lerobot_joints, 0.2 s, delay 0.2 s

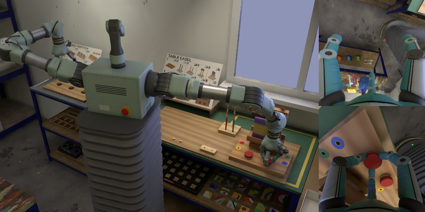R joints 47 91 -96 71 -83 53 31, 217 -701 67, -2 1 -100, -28 96 1, 38, tips 0 -24 145, 25 13 146, -25 14 146. L joints 37 113 -19 126 -102 117 -75, 242 461 440, 0 0 -100, 48 -88 0, 142, tips 0 82 147, 71 -41 147, -71 -41 147. Torso joints 469. Base. Camera -1136 -600 1131, 81 29 -50, 32 -95 -3
{"right_j1.pos": 46.6, "right_j2.pos": 90.6, "right_j3.pos": -96.0, "right_j4.pos": 71.0, "right_j5.pos": -83.1, "right_j6.pos": 53.1, "right_j7.pos": 31.4, "right_grip.pos": 27, "right_thumb_x.pos": 0.0, "right_thumb_y.pos": -24.4, "right_thumb_z.pos": 145.2, "right_index_x.pos": 24.7, "right_index_y.pos": 13.5, "right_index_z.pos": 145.9, "right_middle_x.pos": -24.7, "right_middle_y.pos": 14.1, "right_middle_z.pos": 145.5, "left_j1.pos": 37.5, "left_j2.pos": 112.9, "left_j3.pos": -18.8, "left_j4.pos": 125.7, "left_j5.pos": -102.4, "left_j6.pos": 117.2, "left_j7.pos": -74.9, "left_grip.pos": 100, "left_thumb_x.pos": 0.0, "left_thumb_y.pos": 82.0, "left_thumb_z.pos": 146.6, "left_index_x.pos": 71.1, "left_index_y.pos": -41.0, "left_index_z.pos": 146.5, "left_middle_x.pos": -71.1, "left_middle_y.pos": -41.0, "left_middle_z.pos": 146.6, "t1.pos": 469.4, "forward.pos": 0.0, "left.pos": 0.0, "turn_left.pos": 0.0}

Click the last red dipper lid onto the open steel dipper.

{"right_j1.pos": 45.8, "right_j2.pos": 89.2, "right_j3.pos": -96.7, "right_j4.pos": 69.7, "right_j5.pos": -81.6, "right_j6.pos": 51.6, "right_j7.pos": 31.2, "right_grip.pos": 16, "right_thumb_x.pos": 0.0, "right_thumb_y.pos": -2.1, "right_thumb_z.pos": 134.0, "right_index_x.pos": -6.9, "right_index_y.pos": -4.1, "right_index_z.pos": 126.9, "right_middle_x.pos": 4.5, "right_middle_y.pos": -2.7, "right_middle_z.pos": 128.4, "left_j1.pos": 36.9, "left_j2.pos": 112.8, "left_j3.pos": -18.1, "left_j4.pos": 125.7, "left_j5.pos": -102.4, "left_j6.pos": 117.4, "left_j7.pos": -74.7, "left_grip.pos": 100, "left_thumb_x.pos": 0.0, "left_thumb_y.pos": 82.0, "left_thumb_z.pos": 146.6, "left_index_x.pos": 71.1, "left_index_y.pos": -41.0, "left_index_z.pos": 146.5, "left_middle_x.pos": -71.1, "left_middle_y.pos": -41.0, "left_middle_z.pos": 146.5, "t1.pos": 469.0, "forward.pos": 0.0, "left.pos": 0.0, "turn_left.pos": 0.0}
